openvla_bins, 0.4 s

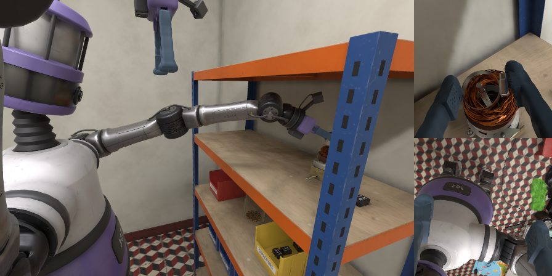R -84 -137 371, -1 96 27, 34 26 -91, 100. L 374 0 569, 90 43 5, -8 27 -96, 48. Camera 286, 1 -96 -27

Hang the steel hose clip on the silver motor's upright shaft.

128 128 128 128 128 128 255 128 134 130 127 127 130 109
